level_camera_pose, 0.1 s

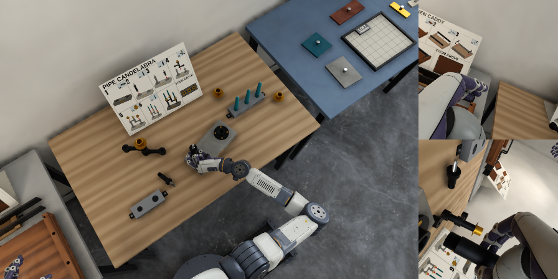R -85 1282 424, -58 25 78, -81 -1 -59, 19, tips 16 30 124, 23 64 126, 6 64 125, -10 43 56, -22 42 51. L -582 1086 -27, 39 52 76, 89 0 -45, 96, tips 15 12 123, 21 -106 124, 4 -106 125, -13 -107 122, -28 -104 102. Base. Camera 1435, -2 93 35, 100 2 0
R479821356442525578419499441019t500500500i500500500m500500500r500500500l500500500 L354772243539552576589500455096t500500500i500500500m500500500r500500500l500500500 B500500500

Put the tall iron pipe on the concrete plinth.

R483823358442519579419500441005t503533486i498482494m499485493
